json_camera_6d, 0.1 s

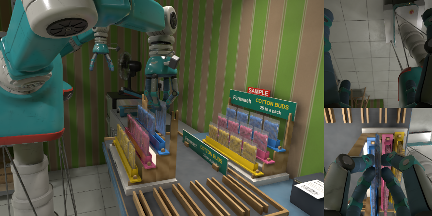R -2 -6 585, 1 99 12, -91 -4 41, 13, tips 0 -13 123, 12 0 123, 0 13 123, -12 0 123. L -320 -208 1166, -3 98 20, 90 12 -42, 126, tips 0 73 123, 73 0 123, 0 -73 123, -73 0 123. Base. Camera 372, 3 -98 -21
{"right": {"position": [-0.002, -0.006, 0.585], "rotation": [-0.413, 0.111, -0.904, -0.911, -0.043, 0.411], "gripper": 0.013, "thumb": [0.000, -0.013, 0.123], "index": [0.012, 0.000, 0.123], "middle": [0.000, 0.013, 0.123], "ring": [-0.012, 0.000, 0.123]}, "left": {"position": [-0.320, -0.208, 1.166], "rotation": [0.439, -0.169, 0.882, 0.898, 0.119, -0.424], "gripper": 0.126, "thumb": [0.000, 0.073, 0.123], "index": [0.073, 0.000, 0.123], "middle": [0.000, -0.073, 0.123], "ring": [-0.073, 0.000, 0.123]}, "base": [0.000, 0.000, 0.000]}

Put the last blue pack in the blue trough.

{"right": {"position": [-0.006, -0.011, 0.629], "rotation": [-0.413, 0.111, -0.904, -0.911, -0.049, 0.410], "gripper": 0.000, "thumb": [0.000, -0.009, 0.121], "index": [0.006, 0.000, 0.120], "middle": [0.000, 0.009, 0.120], "ring": [-0.005, 0.000, 0.120]}, "left": {"position": [-0.320, -0.208, 1.166], "rotation": [0.439, -0.169, 0.883, 0.898, 0.119, -0.424], "gripper": 0.126, "thumb": [0.000, 0.073, 0.123], "index": [0.073, 0.000, 0.123], "middle": [0.000, -0.073, 0.123], "ring": [-0.073, 0.000, 0.123]}, "base": [0.000, 0.000, 0.000]}
